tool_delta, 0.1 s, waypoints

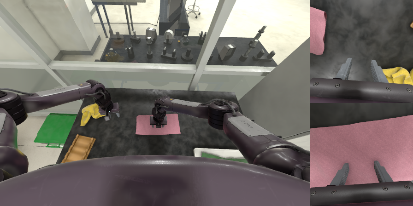R 24 806 306, 0 100 0, 100 0 2, 60. L -273 714 340, 0 100 0, -99 0 -17, 46. Base. Head 0 58. Camera 1621, 0 85 53, 100 0 0

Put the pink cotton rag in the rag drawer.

R500500501499500500493 L501500500500500501500 B500500500 E502501
